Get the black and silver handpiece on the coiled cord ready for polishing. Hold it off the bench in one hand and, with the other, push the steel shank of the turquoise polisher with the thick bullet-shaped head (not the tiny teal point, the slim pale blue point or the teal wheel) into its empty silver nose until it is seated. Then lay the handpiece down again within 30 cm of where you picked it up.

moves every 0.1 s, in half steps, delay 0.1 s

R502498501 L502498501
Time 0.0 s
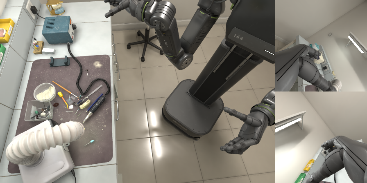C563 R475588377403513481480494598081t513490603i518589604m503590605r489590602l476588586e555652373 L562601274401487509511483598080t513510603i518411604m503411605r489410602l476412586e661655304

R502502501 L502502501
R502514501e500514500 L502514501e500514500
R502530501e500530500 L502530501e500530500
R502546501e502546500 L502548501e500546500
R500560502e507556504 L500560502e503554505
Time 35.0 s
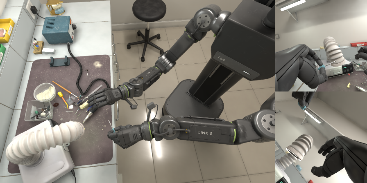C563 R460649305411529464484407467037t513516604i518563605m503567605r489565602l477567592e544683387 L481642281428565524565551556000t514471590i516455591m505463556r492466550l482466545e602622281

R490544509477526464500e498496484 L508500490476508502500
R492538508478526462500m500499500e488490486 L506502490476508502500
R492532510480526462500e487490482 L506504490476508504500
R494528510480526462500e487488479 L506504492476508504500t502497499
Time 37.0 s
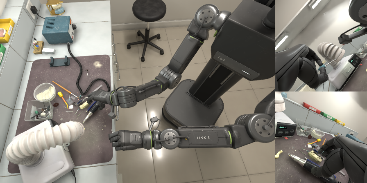C563 R454671317461591488418471550038t513514604i518565605m503565605r489565602l477567592e545670355 L480647274424565493565576498000t516471590i516455591m505463556r492466550l482466545e603630283

R498508533 L499498494494502501500
R499504521500502498500 Lt500496499
hold
L504498499
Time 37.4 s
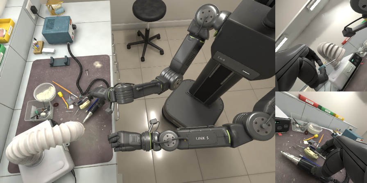C563 R454672321465593488419476553038t513514604i518565605m503565605r489565602l477567592e546669353 L480647273424564492564576494000t515471590i516455591m505463556r492466550l482466545e602631284

hold
hold
hold
R502506501t500503500i500499500r500499500l500499500
R502514501t500508499i500496500m500498500e496504509
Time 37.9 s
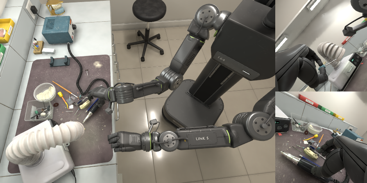C563 R454672321465593488419476553038t513514604i518565605m503565605r489565602l477567592e546669353 L480647273424564492564576494000t515471591i516455592m505463556r492466550l482466545e602631284

R502524501t500502500i500499500m500499500e494510516
R502532501t500499500e494510518
R502536500e499510515
R502536500t500497500
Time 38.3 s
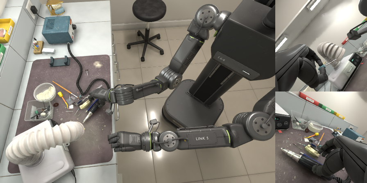C563 R453676321464593488419476553034t513517604i518563605m503564605r489564602l477566592e546671355 L480647273424564492564576494000t515471591i516455592m505463556r492466550l482466545e602631284

R502532501
R502524501
R502514501
hold
